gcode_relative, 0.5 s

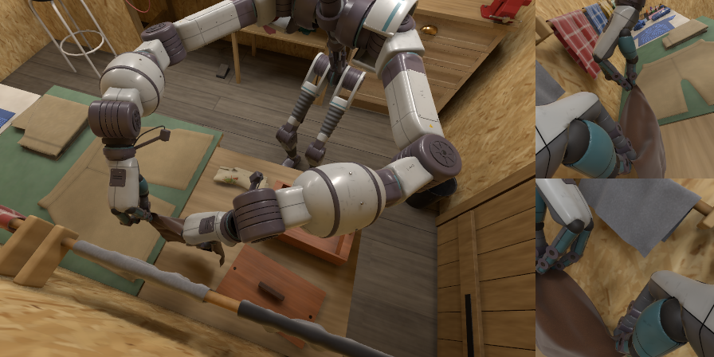R 966 -37 1051, 11 8 -99, 83 54 14, 0, tips 21 51 153, 31 63 155, 5 58 153. L 908 144 1045, 2 -4 -100, -62 78 -4, 0, tips 17 -52 153, 31 -62 155, 7 -66 157. Camera 974 356 1690, -40 -27 -88, -59 81 2

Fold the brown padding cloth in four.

T1 G91 G1 X0.3 Y-0.3 Z-50.8 A0.0 B0.0 C0.0 S0.6
T2 G91 G1 X-1.1 Y-0.1 Z-50.9
